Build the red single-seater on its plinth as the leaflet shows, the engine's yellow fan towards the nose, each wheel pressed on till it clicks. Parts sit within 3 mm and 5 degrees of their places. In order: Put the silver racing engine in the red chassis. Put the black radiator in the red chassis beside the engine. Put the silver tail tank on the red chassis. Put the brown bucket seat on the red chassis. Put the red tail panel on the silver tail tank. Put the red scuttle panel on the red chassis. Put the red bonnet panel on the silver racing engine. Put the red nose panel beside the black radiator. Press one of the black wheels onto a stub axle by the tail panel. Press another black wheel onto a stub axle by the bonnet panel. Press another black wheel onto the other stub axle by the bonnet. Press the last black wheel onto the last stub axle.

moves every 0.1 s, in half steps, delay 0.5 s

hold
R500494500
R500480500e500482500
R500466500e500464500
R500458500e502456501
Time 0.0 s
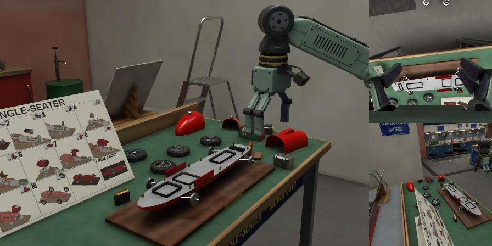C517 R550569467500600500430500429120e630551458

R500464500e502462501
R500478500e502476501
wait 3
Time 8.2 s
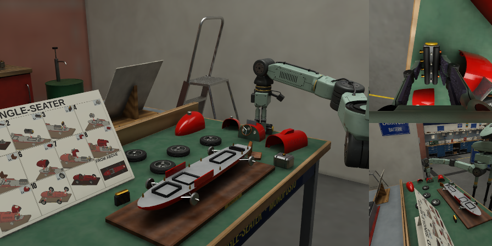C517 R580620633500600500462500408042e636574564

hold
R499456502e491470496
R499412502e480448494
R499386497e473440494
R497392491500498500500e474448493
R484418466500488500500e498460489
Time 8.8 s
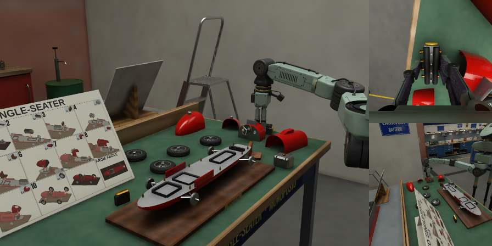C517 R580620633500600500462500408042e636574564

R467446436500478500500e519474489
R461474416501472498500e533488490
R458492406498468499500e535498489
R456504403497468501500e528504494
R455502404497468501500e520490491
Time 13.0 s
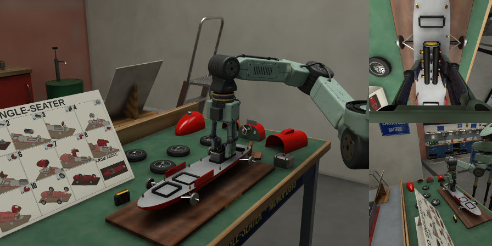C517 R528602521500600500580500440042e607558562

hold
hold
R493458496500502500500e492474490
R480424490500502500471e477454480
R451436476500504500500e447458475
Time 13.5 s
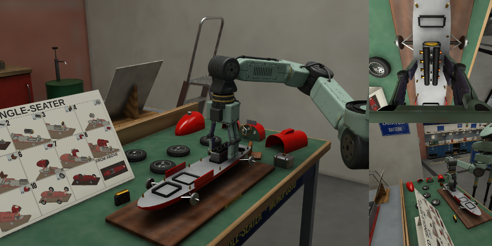C517 R528603521500600500580500440060e607558562

R424478463500506500500e419476474
R410502454501506498500e405484470
R407508452502506501500e404488464
R409512453502508501500e411496462
R404512453501508503500e409500456
R407512452501508503500e414502452
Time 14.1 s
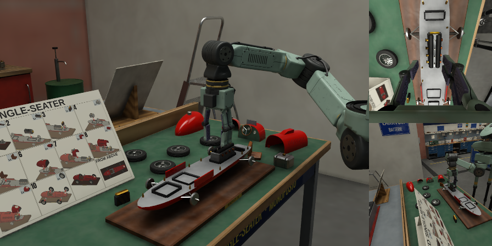C517 R518592516500600499578500437048e597551557

R407512452501506503500e415504448
R407512452501506503500e415510443
R407512452499508502500e419514438
R408514455499508502500e423512431
R406514454501508503500
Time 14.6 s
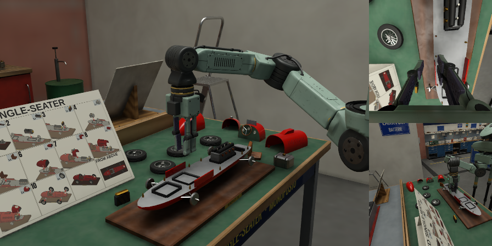C517 R496594505501600500574500433031e576549549

R410522454501506503500
R418534457502506501500
R442556472
R469570485501502503500e483530486
R488552497
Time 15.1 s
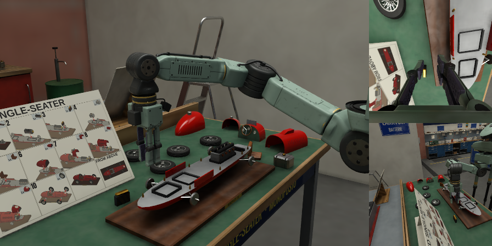C517 R472597493501600499569499428031e554552532

R497518501
hold
hold
R500524500502498501500
R501546498501496503500
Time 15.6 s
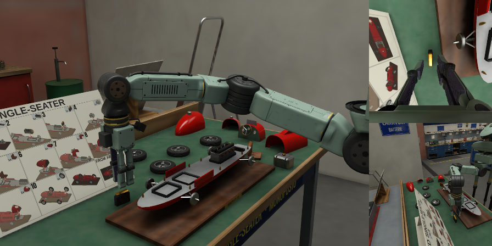C517 R456610485501600500567499425031e539560517

R501550498
R500536500500498500500
R500518500
hold
R500500500
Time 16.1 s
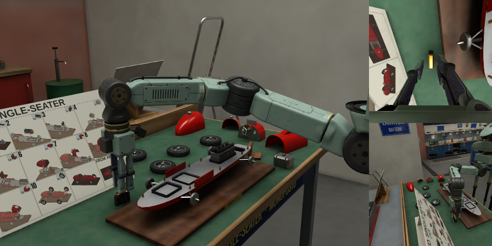C517 R456615484499600500568501426031e540563519

hold
R500500500500500500469
R500500500
hold
hold
hold
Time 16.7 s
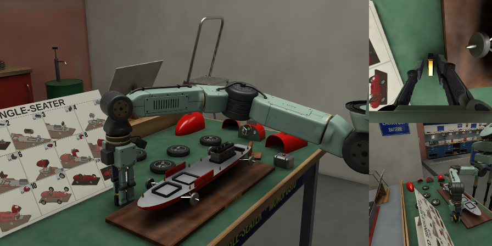C517 R456620484499600500568501427031e539565520

hold
hold
hold
hold
hold
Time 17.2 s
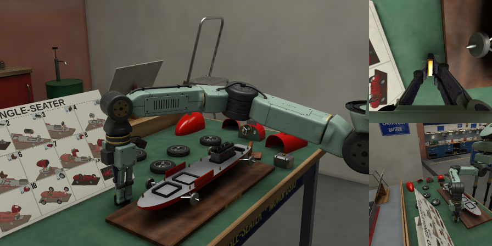C517 R456620484499600500568501427012e539565520

R517464511500508500500e516472512
R537430524500518500500
R558422535500526500500
R570438543498532499500
R574448548498536499500e565460558
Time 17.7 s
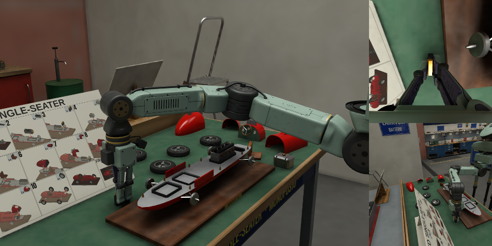C517 R456620484499600500568501427011e539565520

R577446550499538497500e572452551
R580444549499538497500e567470550
R578446548499538497500e565490551
R576454549499536497500e566488545
R579458551499538497500e577476540
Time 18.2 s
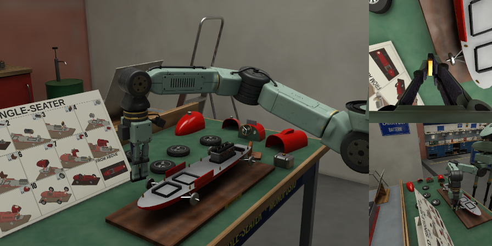C517 R471604494498600500549501413011e553554533

R577466550499538497500e580474535
R579472551499538497500e575494539
R578480548498538499500e571512541
R577486550498538499500
R577492550499536497500
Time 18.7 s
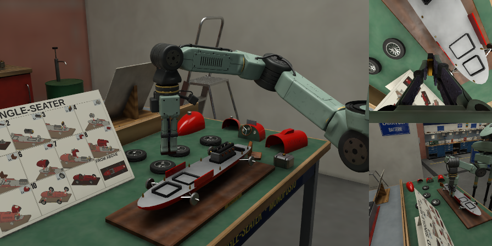C517 R492590507499600501516501401011e572547545

R578498548499536497500
R578502548501538498500e589496517
R577504550501538498500e590496512
R577504550499538497500e590498508
R576508549498536499500e589504505
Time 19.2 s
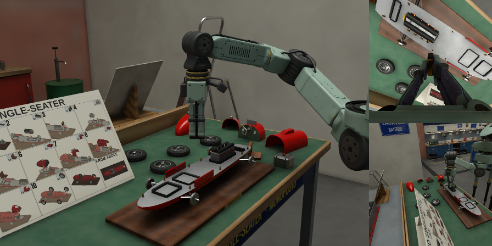C517 R511585519499600500485500401011e589547553

R567524543500532500500e581512504
R557538534500526500500e567518503
R531528518499514497500
R512510508499506497500
hold
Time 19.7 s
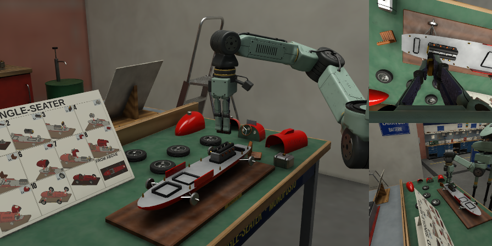C517 R534586533500600500450500414011e617547558

hold
R499520502502500501500
R499540502
R500540500
R500530500
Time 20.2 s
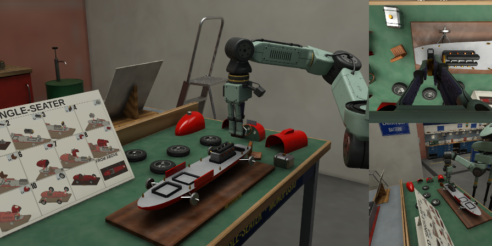C517 R541592538501600500439501421011e627550558

R500520500
R500516500
R500514500
R500512500
R500506500
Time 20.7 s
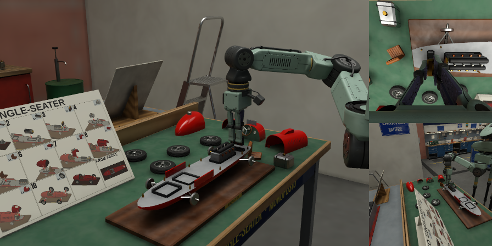C517 R541599538500600501439501421011e627553560

R500502500
hold
hold
R500502500500500500518
hold
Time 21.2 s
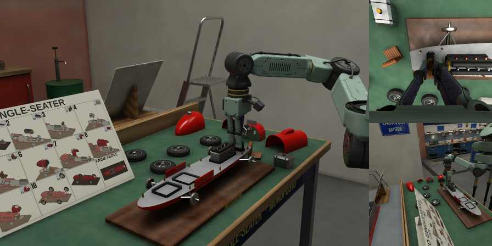C517 R541603538500600501439501421011e627555561

hold
hold
hold
hold
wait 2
R504462500e505478492
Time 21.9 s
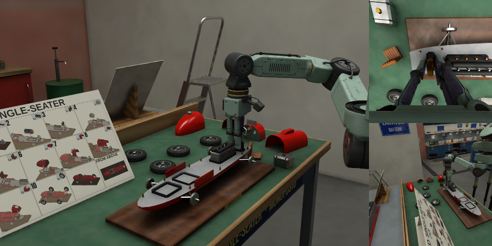C517 R541603538500600501439501421026e627555561

R515430503e514466485
R546442506500502500500e543482485
R573480512500504500540e572506487
R588504514e592522486
R593514515498504499500e595530482
R591518513498504499500e592536478
R590520515498504499500e599518461
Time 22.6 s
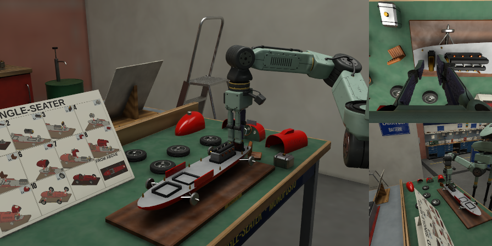C517 R542595538500600501439501421029e629551559

R586528515498504499500e595506449
R575540513498504499500e581520455
R550558508e557536475
R524566503501502498500
R509544501
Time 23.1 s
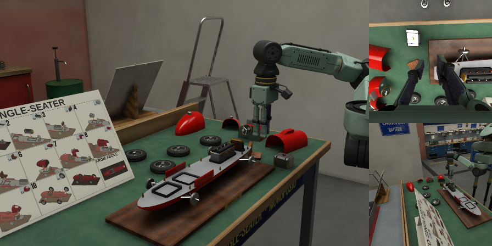C517 R567595542499600501436500423032e657558552

R503516499
hold
hold
R498524499
R498548499498502499500
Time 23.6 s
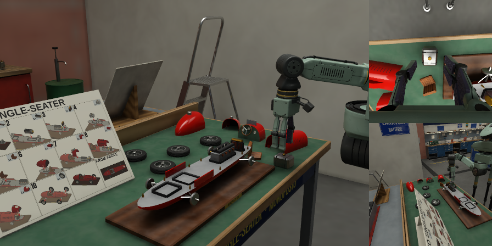C517 R581607544499600500434500424068e670564546

R499552502
R499540502
R500520500
hold
hold
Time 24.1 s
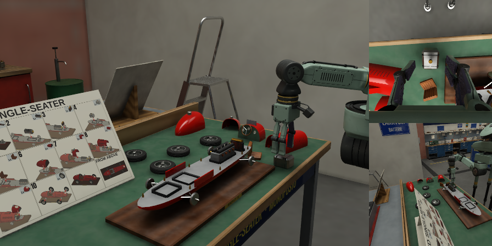C517 R581613544500600500434500425069e670567546

R500500500500500500463
hold
hold
hold
hold
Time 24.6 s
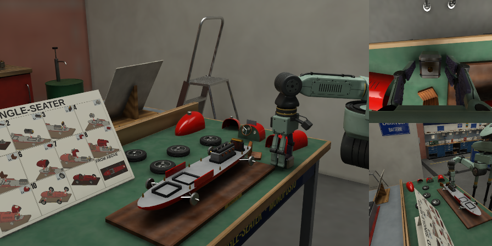C517 R581620544500600500434500425069e670570547

hold
hold
hold
hold
hold
